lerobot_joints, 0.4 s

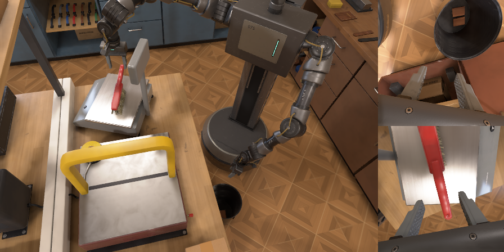R joints 126 41 -138 61 -80 35 -109, 585 -523 1099, 6 3 -100, 53 -85 0, 60. L joints 44 14 -112 49 -18 -10 48, 470 144 479, 21 -24 -95, 95 26 14, 50. Torso joints 730. Camera 1213 248 1972, -49 -28 -82, -54 84 3
{"right_j1.pos": 126.1, "right_j2.pos": 41.1, "right_j3.pos": -137.9, "right_j4.pos": 61.0, "right_j5.pos": -79.9, "right_j6.pos": 34.8, "right_j7.pos": -109.4, "right_grip.pos": 54, "left_j1.pos": 43.7, "left_j2.pos": 13.7, "left_j3.pos": -112.3, "left_j4.pos": 49.1, "left_j5.pos": -18.0, "left_j6.pos": -10.4, "left_j7.pos": 47.5, "left_grip.pos": 45, "t1.pos": 729.6}

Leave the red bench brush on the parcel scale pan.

{"right_j1.pos": 126.7, "right_j2.pos": 40.3, "right_j3.pos": -138.5, "right_j4.pos": 59.9, "right_j5.pos": -80.9, "right_j6.pos": 35.8, "right_j7.pos": -110.5, "right_grip.pos": 54, "left_j1.pos": 43.7, "left_j2.pos": 13.7, "left_j3.pos": -112.3, "left_j4.pos": 49.2, "left_j5.pos": -18.0, "left_j6.pos": -10.4, "left_j7.pos": 47.5, "left_grip.pos": 45, "t1.pos": 729.7}
